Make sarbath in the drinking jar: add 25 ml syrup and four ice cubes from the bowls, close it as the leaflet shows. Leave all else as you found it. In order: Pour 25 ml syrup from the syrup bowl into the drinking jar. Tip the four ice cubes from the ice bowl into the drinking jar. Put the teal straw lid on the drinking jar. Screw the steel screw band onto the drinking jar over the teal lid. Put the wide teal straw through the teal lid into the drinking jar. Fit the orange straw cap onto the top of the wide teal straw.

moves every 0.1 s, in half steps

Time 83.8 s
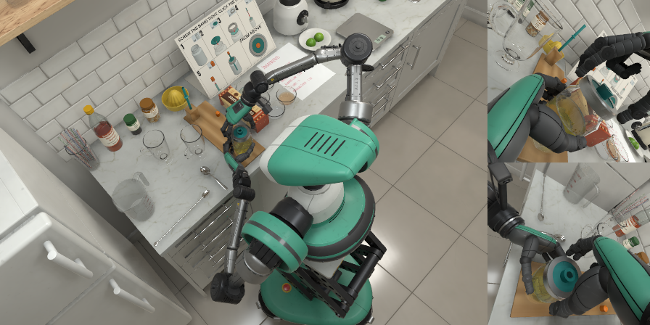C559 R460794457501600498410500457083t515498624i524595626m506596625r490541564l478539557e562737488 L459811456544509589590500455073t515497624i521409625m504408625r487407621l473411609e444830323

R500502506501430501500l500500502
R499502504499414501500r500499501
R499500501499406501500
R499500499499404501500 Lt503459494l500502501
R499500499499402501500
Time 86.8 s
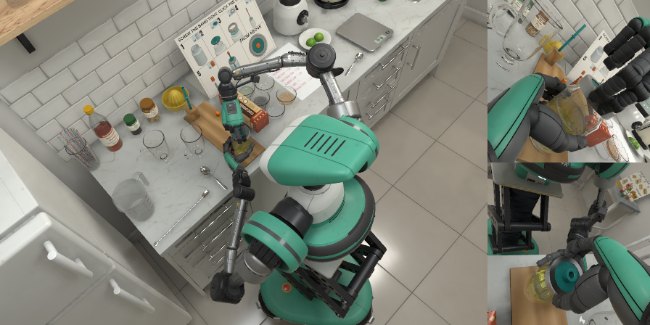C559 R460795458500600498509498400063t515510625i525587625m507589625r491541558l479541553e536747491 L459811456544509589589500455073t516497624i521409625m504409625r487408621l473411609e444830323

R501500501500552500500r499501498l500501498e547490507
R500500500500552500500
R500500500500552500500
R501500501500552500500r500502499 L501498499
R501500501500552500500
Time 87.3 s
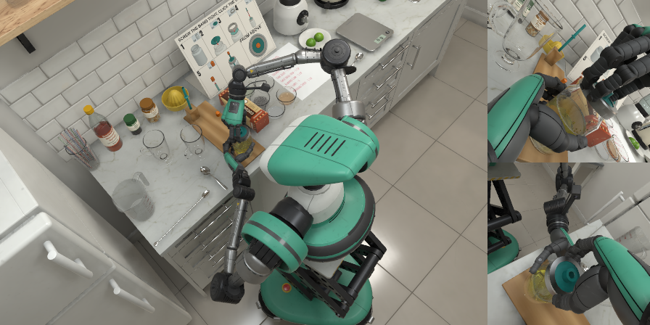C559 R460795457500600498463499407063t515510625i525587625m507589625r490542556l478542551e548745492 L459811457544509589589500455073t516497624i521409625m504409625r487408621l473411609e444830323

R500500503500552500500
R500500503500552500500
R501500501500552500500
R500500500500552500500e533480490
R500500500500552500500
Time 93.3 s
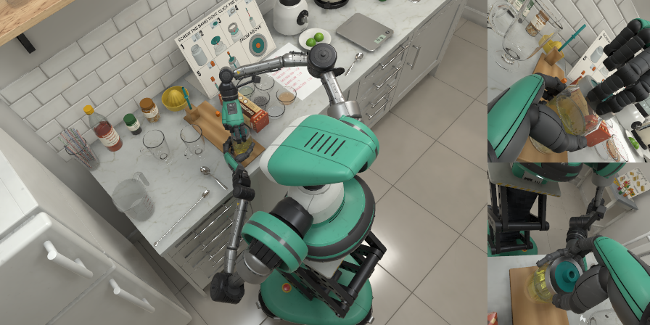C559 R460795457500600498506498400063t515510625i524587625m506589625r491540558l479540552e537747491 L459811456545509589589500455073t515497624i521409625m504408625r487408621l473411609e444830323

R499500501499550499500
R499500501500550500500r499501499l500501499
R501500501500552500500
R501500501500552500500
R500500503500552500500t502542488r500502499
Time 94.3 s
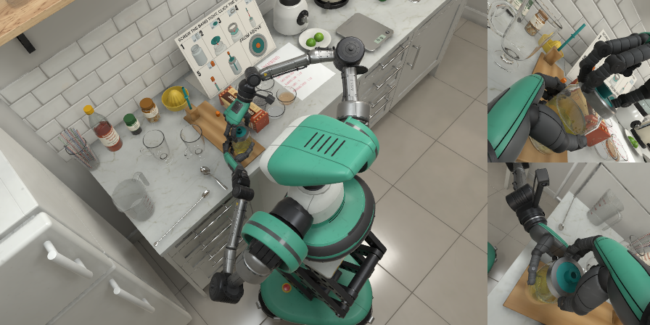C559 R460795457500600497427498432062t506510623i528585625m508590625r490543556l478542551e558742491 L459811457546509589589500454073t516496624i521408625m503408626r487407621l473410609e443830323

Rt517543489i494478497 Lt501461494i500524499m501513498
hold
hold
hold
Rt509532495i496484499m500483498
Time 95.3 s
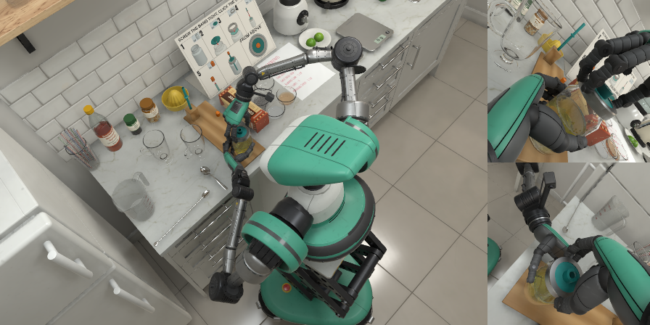C559 R460795457500600497434498425068t511507624i527588625m506591626r490543556l478542551e556743492 L459811457546509588589500454073t516497624i521410626m504409625r488408621l473411609e443830323

Rt502494500i499505500m500506500r500499502l500499501
Rt502489500i498511500m500510500r500498504l500499503
Rt502491500i497510500m500508500r500498507l500498506
Rt502496500i498504500m500503500
Ri499497500m500498500l500499502
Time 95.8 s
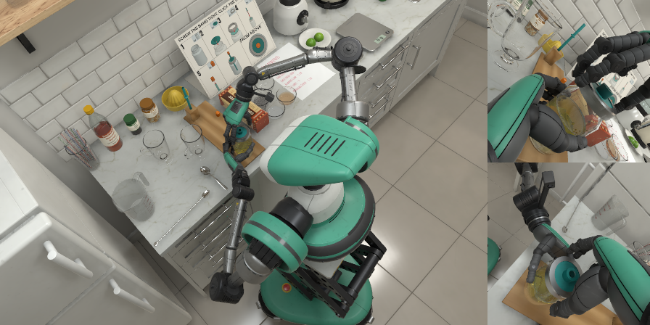C559 R460795457500600497434498425089t514496624i525600625m506601626r490541561l478540555e556743492 L459811457545509589589500454073t516497624i521410626m504409625r488408621l473411609e443830323

Rt501502500m500496500r500500502l501500502
R500498500500494500500i500497500m500496500r500500502
R500498500500468500500r500500502
R500500500501440501500r500500502l500500502
R497502500500418503500
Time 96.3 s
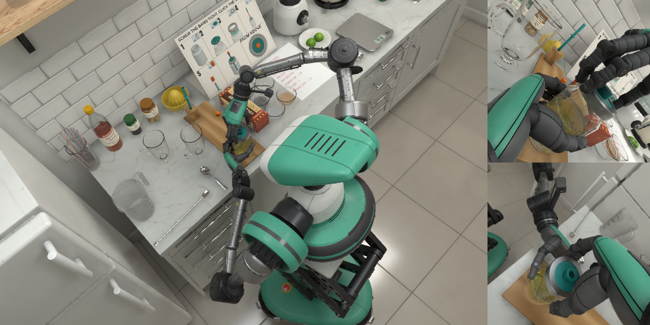C559 R460795457500600498452498412082t515498624i524595625m506596626r490541565l479539558e551744492 L459811457545509589589500455073t516497624i521410626m504409625r488408621l473411609e444830323

R497500500499404501500
R499500499499398501500
R499500499499398501500
R499500499501398501500
R500500497501398501500
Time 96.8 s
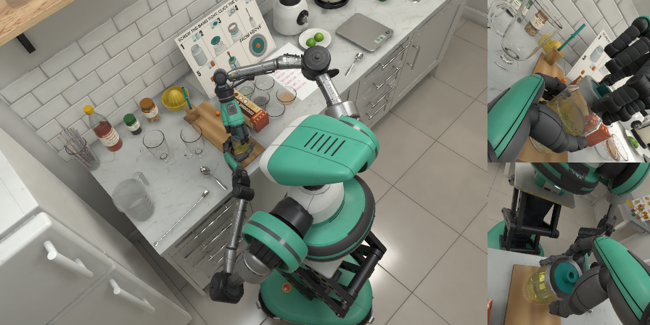C559 R460795457500600497540497408082t515498624i524595625m506596626r490541566l478539559e528748489 L459811457545509589589500455073t516497624i521410626m504409625r488408621l473411609e444830323

R500500497501398501500e424494462
R499498499501398501500e438468453
R499498499501398501500e453444445
R500498497503398503500e465426437
R500498497503398503500e479424436
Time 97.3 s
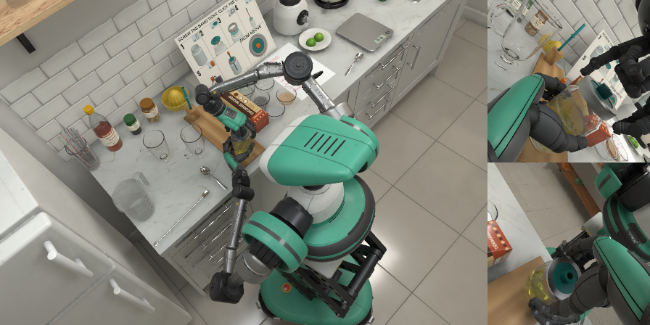C559 R459795457500600496598499478082t515498624i524595625m506596626r490541566l478539559e514739477 L459811457545509589589500455073t516497624i521410626m504409625r488408621l473411609e444830323

R501498499503398503500e494434447
R500498500501398501500e506444457
R501498501501398501500e518454473
R503500500500398503500
R501498499500402503500
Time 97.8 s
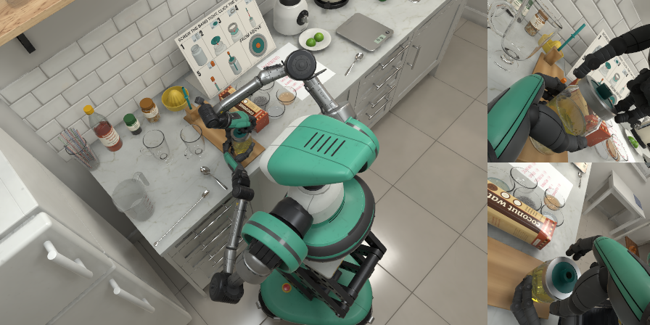C559 R460795456501600497581501558082t515498624i524595625m506596626r490541566l478539559e517726468 L459811457545509589589500454073t516497624i521410626m504409625r488408621l473411609e444830323

R501498499500412503500
R501496499500426503500e541486515
R501484499501442501500
R500470500501456501500
R499462499500460500500
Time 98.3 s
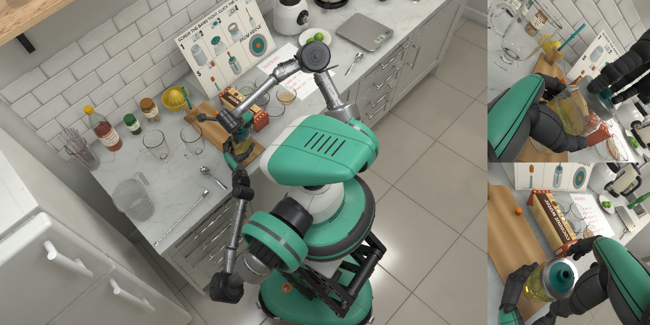C559 R460792456501600497521502598082t515498624i524595625m506596626r490541566l478539559e527723472 L459811457545509589589500454073t516497624i521410626m504409625r488408621l473411609e444830323

R500464500500464500500
R501478499500480500500
R500492500500494500500
hold
hold
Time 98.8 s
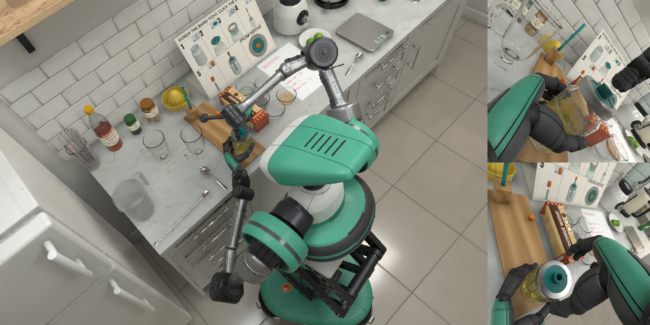C559 R460787456502600498504502600082t515498624i524595625m506596626r490541566l478539559e531722474 L459811457545509589589500454073t515497624i521410626m504409625r488408621l473411609e444830323

hold
Rt500501500
R497494503500500503500t500507500i499494500m500495500
R495490509498498506500t500512500i499489500m500489500
R486488522494494516500t500513500i500489500m500489500
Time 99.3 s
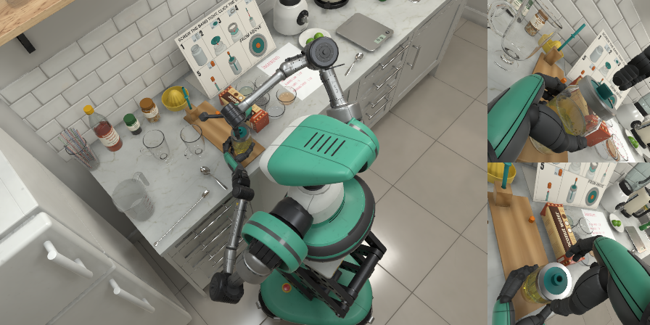C559 R459786457500600497504503600071t515504624i523590626m506591626r490541566l478539559e532722474 L459811457545509589589500454073t515497624i521410626m504409625r488408621l473411609e444830323

R477490535490488526500t500512500i500489500m500488500
R466494550485484538500t500501500i501500500m500499500
R458496562483482546500t501510500i500495500m500495499r500500499l501500499
R455500569482480551500t500499500i500498500r500499501l500500501e580556552
R453502571482480553500t500503500i500495500m500495500e575562545
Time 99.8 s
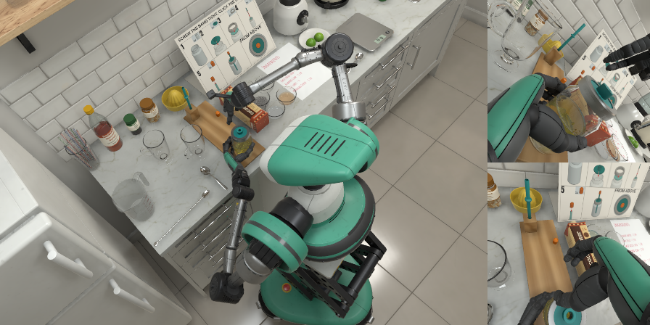C559 R450784468471594484489514598051t515516624i524581626m506582625r490541565l479539559e547732486 L459811457545509589589500454073t515497624i521410626m504409625r488408621l473411609e444830323

R450502571481480555500t500501500i500498500m500499500r500500501l500500501e568572541
R448504571481480555500t501518497i499492499m500493499r500501498l501500498e560574535
R448506571481480555500t500501500i500498500m500498500r500501500l501500500e544570526
R448506571481478555500t500507499i500494499m500495499r500500499l500500499e531564519
R448506571481478555500t499492501i500502500m500501501r500500501l500500501
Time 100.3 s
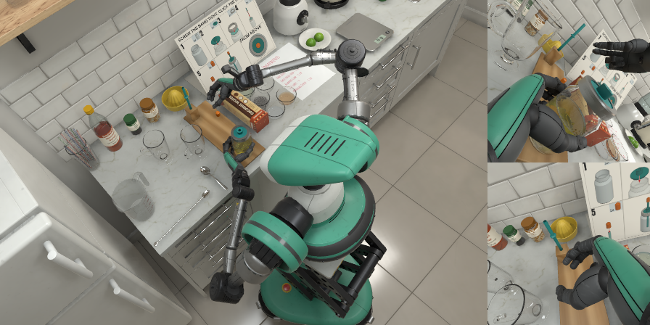C559 R433784488435563457459518590037t516522624i524574625m506575625r490541566l479539559e560749494 L459811457545509589589500454073t515497624i521410626m504409625r488408621l473411609e443830323

R449508570480480552500i500502500
R457506558484484545500
R465502546488488538500 Lt503458493i500521499m500511499l499500500
R467502540488490532500
R465504539489490530500
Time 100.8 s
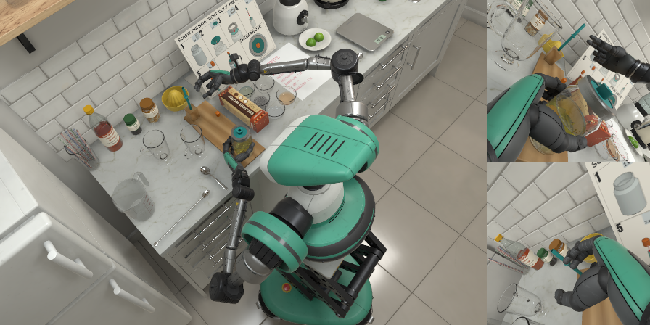C559 R422784501425529441441511580043t515518624i524576625m506576625r490541566l479539560e556764497 L459811457545509589589500455073t515497624i521410626m504409625r488408621l473411609e443830323

R464506538489490530500
R463504539489490530500
R464504532489490530500
R464504519490492526500
R471504509493494517500
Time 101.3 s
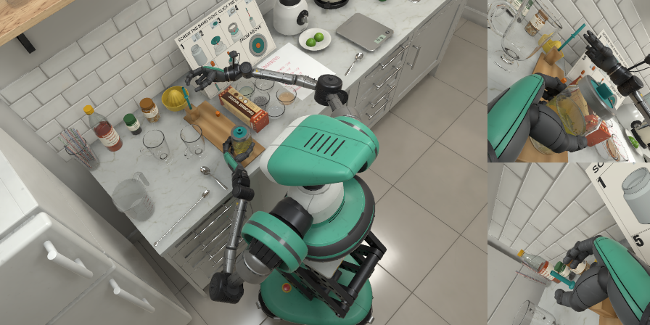C559 R412784510427505432432501574043t515518624i524576625m506576625r490541566l479539560e543791494 L459811457545509589589500455073t516497624i521410626m504409625r488408621l473411609e443830323

R480500498495496509500e468532482
R490500494
hold
hold
hold
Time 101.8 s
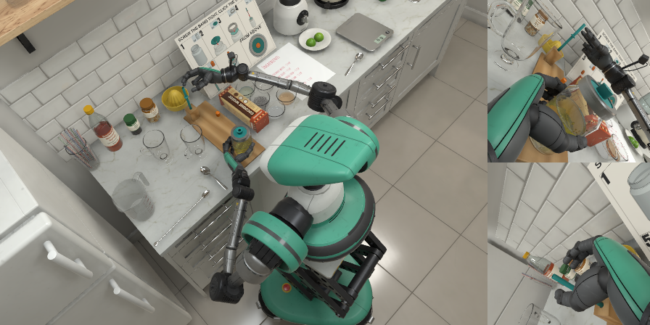C559 R410784510428500431431500572043t515518624i524576625m506576625r490541566l479539560e538795491 L459811457545509589589500454073t516497624i521410626m504409625r488408621l473411609e444830323

R494500495t500505500i500495500m500495500
R490500491500502500500
R483500483t500505500m500495500
R480500480t500504500i500495500m500495500e484514491
R483502483t500504500m500495500e482514490
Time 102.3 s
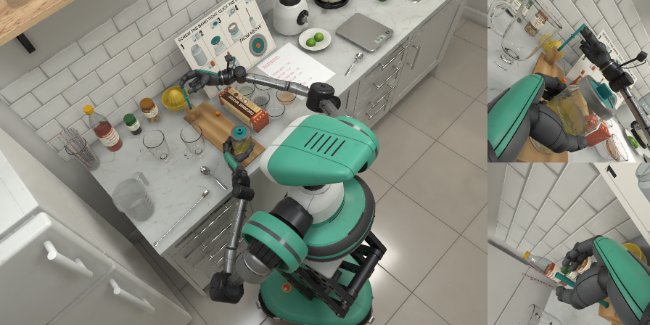C559 R406784507427500432432500573032t515523624i524571625m506570626r490541566l479539560e536796491 L459811457545509589589500455073t516497624i521410626m504409625r488408621l473411609e444830323

R488502489499500501500i500496500m500495500e490506494
R494498495t500504500i500495500m500494500
Rt500504500m500495500
Rt500504500i500495500m500494500
Rt500504500i500495500m500494500
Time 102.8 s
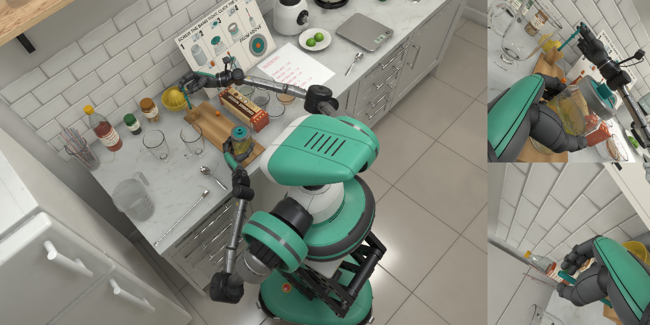C559 R405785505427499432432500573019t515529624i524564625m506562626r490541566l479539560e534797490 L459811457545509589589500454073t516497624i521410626m504409625r488408621l473411609e444830323

Rt500504500i500495500m500494500
Rt500504500i500495500m500494500
Rt500504500i500495500m500494500
Rt500504500i500495500m500494500
Rt499500500i500495500m500499499
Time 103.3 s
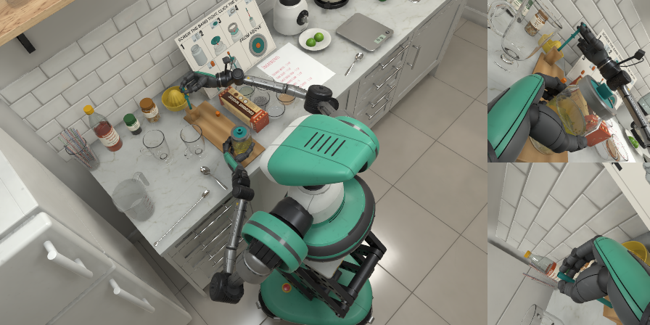C559 R405785505427499432432500573007t515533625i524556626m506554627r490541566l479539560e534796490 L459811457545509589589500454073t516497624i521410626m504409625r488408621l473411609e444830323

Ri500495500
Rt500506498i499498499m500495498
Rt501514496i499497498m500492497r500500498l500500498
Rt502520494i498495497m499490496r500500497 Lt502458493l501500500
Rt502519494i499494497m499490495l501500497
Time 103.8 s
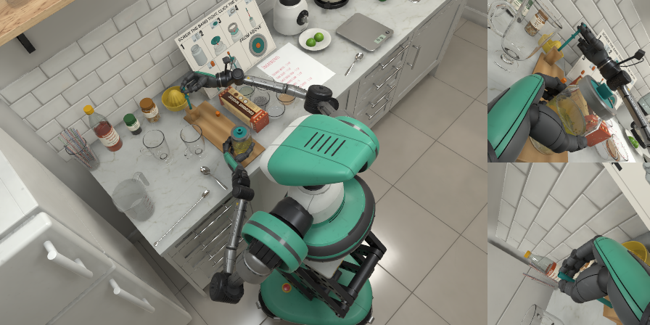C559 R405785505427499432432500573002t515536624i523553625m507552626r490541564l479539558e534796490 L459811457545509589589500454073t516497624i521410626m504409625r488408621l473411609e444830323

Ri499493497r500500497
Rt501510496i499493497r500500497l501501498
Rt501511496i499495498l500500498
Rm499493497r500500497l500500498
Ri498495498l500500498
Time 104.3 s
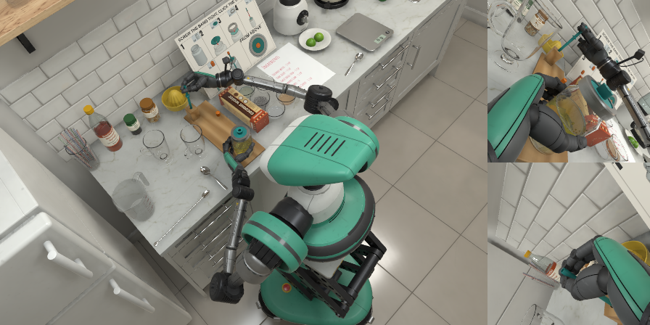C559 R405785505427499432432500573000t516542623i524552624m507549624r490540561l479540555e534796490 L459811457545509589589500454073t515497624i521410626m504409625r488408621l473410609e444830323

Rr500500497l500501498
Ri498494498l500501498
Rr499501498l500501498
Rt501512495
Rt501509497i499495499m499495498r500501499
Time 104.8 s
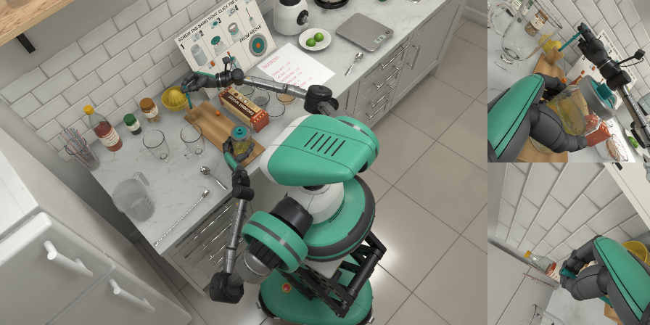C559 R405785505427499432432500573000t516541623i523551624m507548625r490541557l479541552e534796490 L459811457545509589589500454073t515497624i521410626m504409625r488408621l473410609e444830323

Rt500503499i500499499m500498499r501500500
Rt500499500i500501500m500501500r501499501l500500501
Rt500499500r500499501
Rt500498500i500502500m500502500 Ll499501500
Rt500498500i500503500m500503500
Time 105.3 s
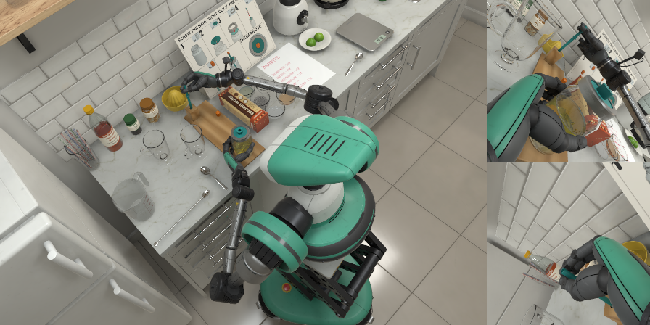C559 R405785505427499432432500573000t516539623i523553625m507550625r491540558l478541553e534796490 L459811457545509589589500454073t515497624i521410626m504409625r488408621l473410609e444830323

Rt500494500i500506500m500507500r500500501l500499501
Rt499487501i500512501m500517500r500500502l501498503
Rt499482501i501517501m500520500r499501504l500499502
Rt499482501i501517501m500519500r499500504l500500502
Rt500489500m499511500r500500504l500500502
